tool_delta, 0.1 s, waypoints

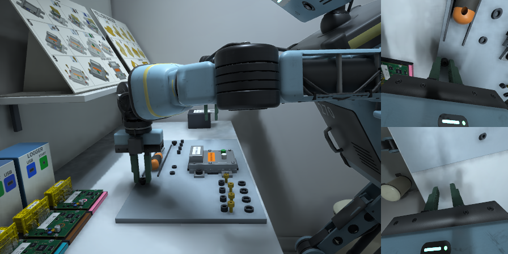R 76 215 1068, -1 100 0, -100 -1 6, 28. L -132 277 636, 0 100 0, 100 0 -7, 19. Base. Camera 308, -1 23 97, 100 4 0

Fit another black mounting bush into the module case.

R500500500501501501500 L501504478501500500481 B500500500
